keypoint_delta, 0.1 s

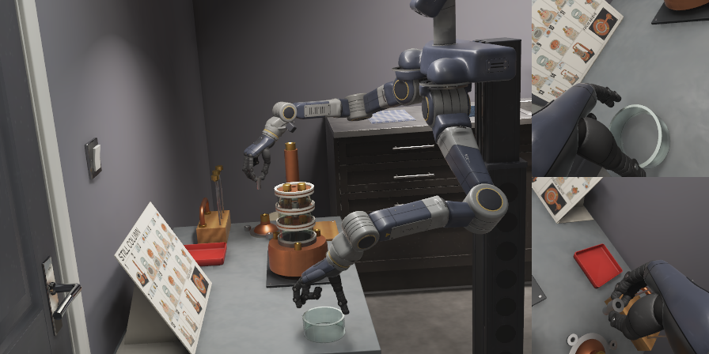R -66 531 2121, -4 100 -2, -90 -4 -43, 13, tips 15 33 123, 24 62 125, 6 60 124, -10 42 56, -22 42 51. L 83 689 1442, 0 100 0, 85 0 -53, 96, tips 15 12 123, 24 -106 124, 6 -106 126, -10 -41 66, -22 -39 60. Base. Camera 753, -2 24 97, 100 8 0

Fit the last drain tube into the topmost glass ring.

R477478460487499494509500505t502514495i499492497m501495498r499499501l501499500 L500500500500501500500501500t500500500i500500501m500500500r500500500l500500500 B500500500
